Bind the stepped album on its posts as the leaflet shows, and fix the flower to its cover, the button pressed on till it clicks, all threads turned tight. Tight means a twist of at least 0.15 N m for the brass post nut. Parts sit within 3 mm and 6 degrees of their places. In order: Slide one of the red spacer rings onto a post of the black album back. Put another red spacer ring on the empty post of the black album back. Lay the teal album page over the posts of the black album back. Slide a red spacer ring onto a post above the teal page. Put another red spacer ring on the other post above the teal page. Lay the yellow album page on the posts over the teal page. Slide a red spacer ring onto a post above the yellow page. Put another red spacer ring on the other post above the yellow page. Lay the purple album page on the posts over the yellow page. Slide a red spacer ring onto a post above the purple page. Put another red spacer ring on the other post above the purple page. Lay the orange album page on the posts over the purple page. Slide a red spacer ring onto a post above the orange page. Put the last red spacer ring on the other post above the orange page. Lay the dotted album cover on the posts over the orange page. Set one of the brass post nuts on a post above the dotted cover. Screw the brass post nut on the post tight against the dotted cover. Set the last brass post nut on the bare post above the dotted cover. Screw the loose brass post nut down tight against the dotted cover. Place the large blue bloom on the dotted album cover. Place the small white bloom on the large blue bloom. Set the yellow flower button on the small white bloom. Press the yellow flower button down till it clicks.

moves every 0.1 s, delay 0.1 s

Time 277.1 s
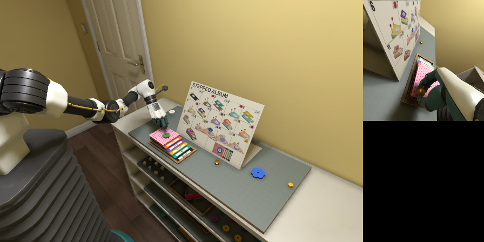C534 R458676491500600500552500414013t514531624i524560626m506559625r490543556l478542551e408618442

R499498500500499500500t503512497i498493498m500495498
R499497499500496500500t500503499i500498499m501499499
R499496499500487500500t499498500i501501500m501502500
R499497499500470500500t499496500i501503500m500504500
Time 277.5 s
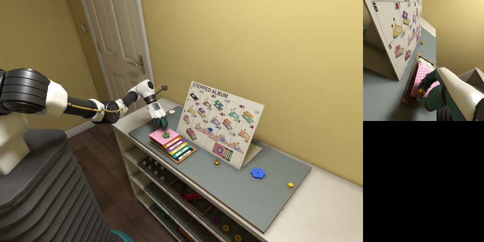C534 R458676491500600500558500419016t515530624i524561626m506560625r490543556l478542551e407621440

R499497500500455500500t499495500i500506500m500507500r500499501l500500501
R498498499500448500500t500496500i500506499m500506500r500498503l500499503
R498498498500446500500t501499500i499504499r500497504l501497504
R499498498500446500500i499501500r500499506l500499504
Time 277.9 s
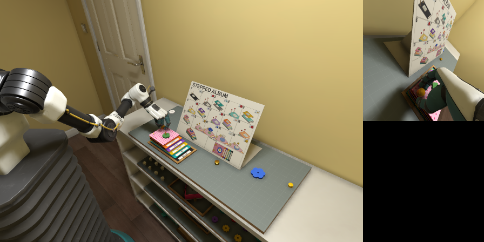C534 R458676491499600500594500465026t514525624i524567625m506567625r490541558l478541552e405632427

R499498499500445500500l500499503
R499498500501446500500r500500503l501500502
R499498500501446500500r500500502l501500502
R499498499500445500500r500500502
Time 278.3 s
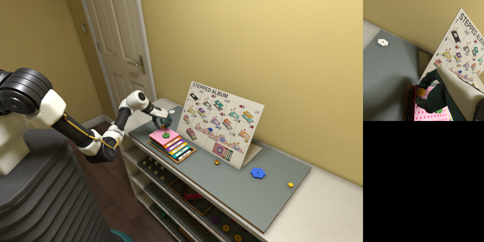C534 R458676491500600500591500542026t515526624i524567626m506567625r490540563l478539556e409641407

R499498499500445500500r500500502l500500502
R499499500500446501500r500500502
R499499500501448501500l500500502
R500498500501451501500
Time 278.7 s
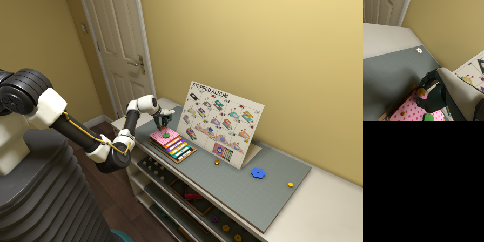C534 R457676491501600499535501594026t515526624i523567626m506567625r490541566l478539559e425638393

R500498500500453501500
R500498500500455501500l501500500
R500498500500455501500
R500498500500454501500
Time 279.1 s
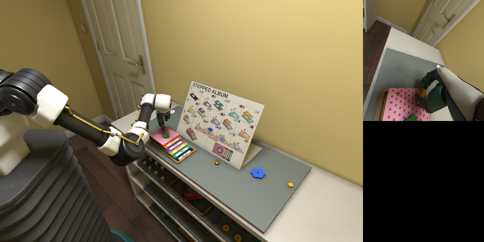C534 R458676491501600500469500595026t515526624i523567626m506567625r490541566l479539559e438629393

R500498500499452501500
R499498500499451501500
R498497501500454501500
R498497500500458500500
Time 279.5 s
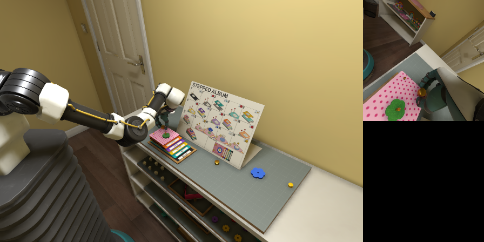C534 R458676491500600500412500548026t515526624i523567626m506567625r490541566l479539559e439621416

R498497499500465500500
R498497498500479500500
R498497498
hold
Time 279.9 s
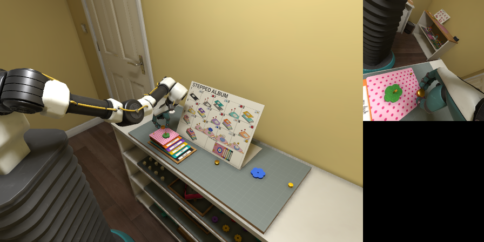C534 R458676492500600501402500518026t515526624i523567626m506567625r490541566l479539559e436614428

hold
hold
hold
Rt500505500i500494500m500495500
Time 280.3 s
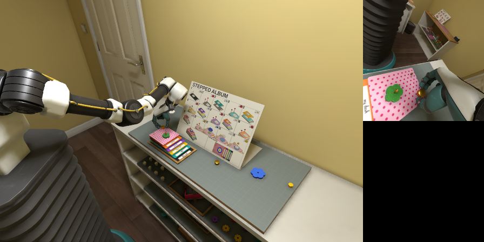C534 R458676491500600500402500518026t515526624i523567626m506567625r490541566l479539559e435614428

R499498499500501500500
Rt500505500i500494500m500495500
R499498498500501500500t500499500i500494500m500495500
R498498499500502500500i500498500m500495500
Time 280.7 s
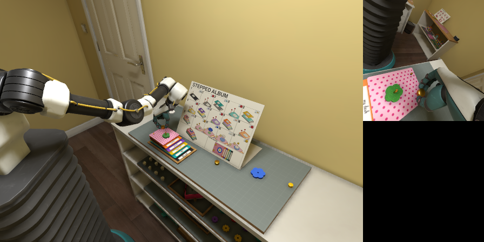C534 R458676491500600500402500519017t515529625i524561626m506562625r490541566l479539559e435614428

R499498499500504500500t500503499i500498499m500499500
R500499498500517499500t501511497i499496498m500499498r500500499l500500499
R500499498500532499500t501518495i499493497m499496497r500500497l500500497
R499499498500540500500t502520494i498490497m499492497
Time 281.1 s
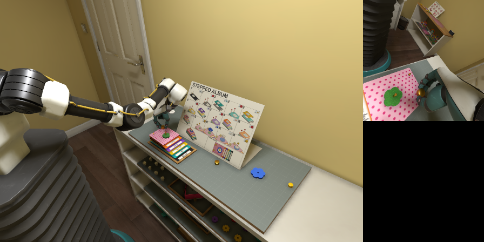C534 R458676491501600500409501541014t514531624i524560625m506561625r490541565l479539558e438619419

R499499498500545501500m499492497r500500497l501500497
R498499499501547500500t504518495i498490497r500500497l501501498
R498499499501547500500i498489496m500491496l501501498
R498499499501547500500r500500497l500500498
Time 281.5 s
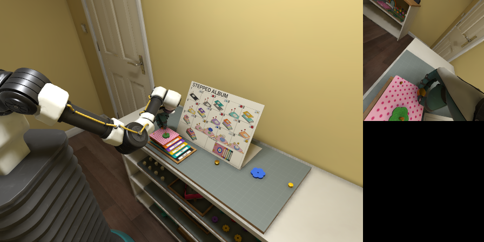C534 R458676491500600499445501584013t513532624i524560626m506561625r490540561l479540555e441625403

R498499499500547500500
R498499499500546500500t505517494r500501497l500500498
R499499500500547499500
R499499500500550499500
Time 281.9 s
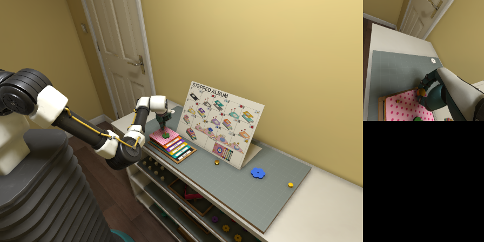C534 R458676491499600500508500600013t514532624i524560626m506561625r490541558l479540553e435632391

R499499500500552499500r500501498l500501499
R499499500500554499500
R499499500499555499500
R499499500499556499500t504518494r499501499l500501499
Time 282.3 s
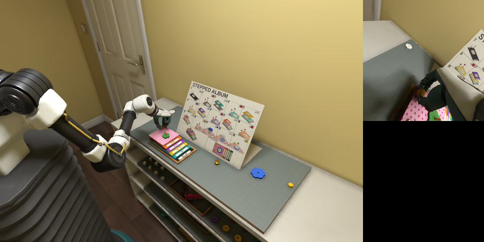C534 R458676491499600501574500568013t514532624i524560626m506560625r490542557l478541552e419640396

R499499500499556499500
R499499500499556499500
R499499500499556500500
R499499500499556500500
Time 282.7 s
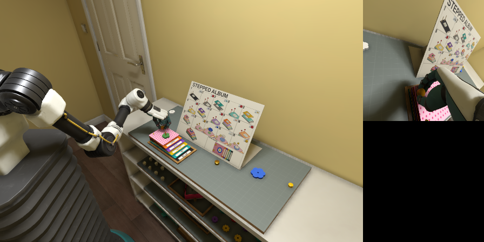C534 R458676491499600501599501485013t515531624i524560625m506560625r489543556l478542551e406637419

R499499500498555500500
R499498500498553500500
R499498500499549500500
R499498499499534500500
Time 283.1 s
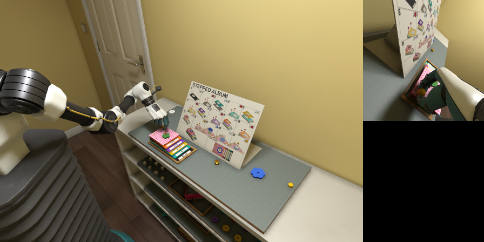C534 R458677491500600501562501422013t514531624i524559625m506560625r489543556l478542551e407622438

R498498499499515500500
hold
hold
R498497499499496500500t504516495i498491497m500494497
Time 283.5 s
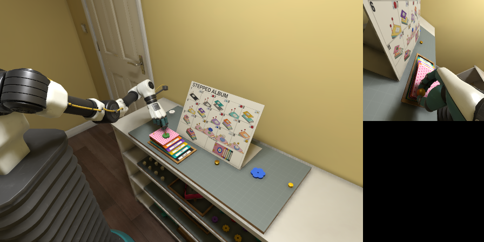C534 R458676491500600501551500414013t515531624i524559625m506560624r489543556l478542551e408619442

R499496499499489500500t501507498i499496499m500498499
R499496499500473500500t499499500i500501500m500501500
R499497499501458500500t499497500i500502500m500503500
R498497499500449500500t499495500i500504500m500505500
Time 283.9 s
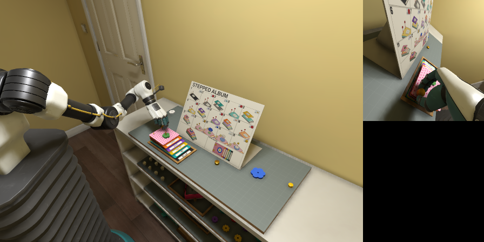C534 R458676491500600500578500437017t515529624i524562626m506562625r489543556l478542551e406628433

R498497499500446500500
R499498499500446500500t500498500
R500499499500446500500
R500498499500446500500i500502500m500501500r500498502l500499501
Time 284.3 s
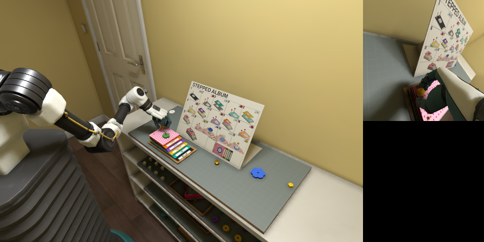C534 R458676491499600500600501500024t514526624i524565626m506565625r489543556l478542551e406637418

R499498499501445500500t500501500r500498506l501498505
R499498499501445500500m500501500r500500505l500499503
R499499499501446500500r500500503l501499505
R499498500500446500500r500500502l501499504
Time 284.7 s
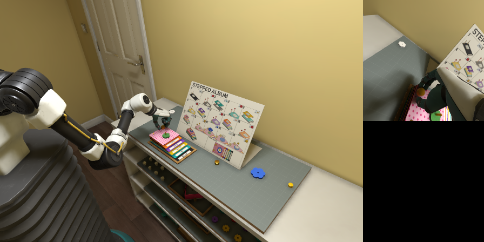C534 R458676491500600499570500571025t514526624i524567626m506566625r490541561l478540555e415641400

R499498500500448501500r500500502
R499498500500450501500r500500502l500499502
R500499500500453501500r500500502l500500502
R500498500500454501500r500500502
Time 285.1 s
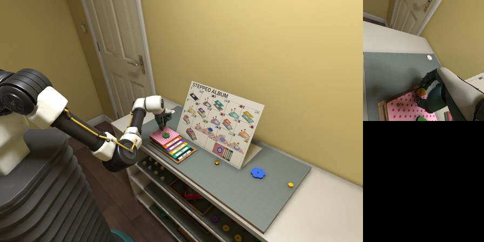C534 R457676491501600499504501600025t514527624i524567626m506567625r490541563l478539559e432634391

R500498500500455501500
R500498500500454501500r500499501
R500498500499454501500
R500498501500451501500r500499501
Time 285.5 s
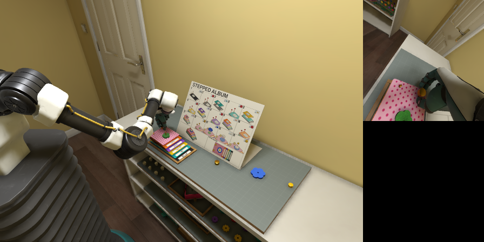C534 R458676491501600500443501582025t514527624i524567626m506567625r490540565l478539560e441626398

R499498501500454501500
R498497500500458500500
R498497499500462500500
R497497498500476500500
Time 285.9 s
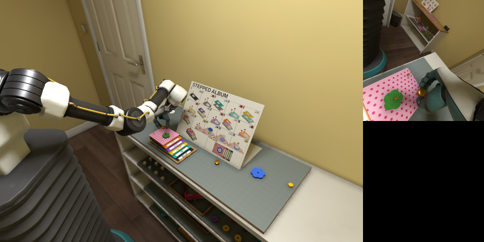C534 R458676492500600501405500532025t514527624i524567626m506567625r490540566l478539560e438619420

R498497498499490500500
hold
hold
hold
